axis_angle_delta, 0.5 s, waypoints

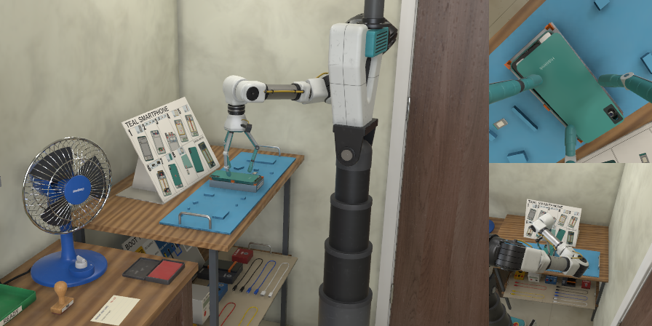R 482 -188 71, 1 0 -100, 88 48 1, 81, tips 0 -47 200, 41 23 200, -40 23 200. Base. Camera -507 1681 809, 43 -84 -32, -89 -46 1

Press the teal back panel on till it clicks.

position: 0.5 1.4 0.0; rotation: 0.00 0.00 1.00 58.4; gripper: 10.0; thumb: 0.0 -0.9 0.0; index: 0.8 0.5 0.0; middle: -0.8 0.5 0.0
base: 0.0 0.1 0.0
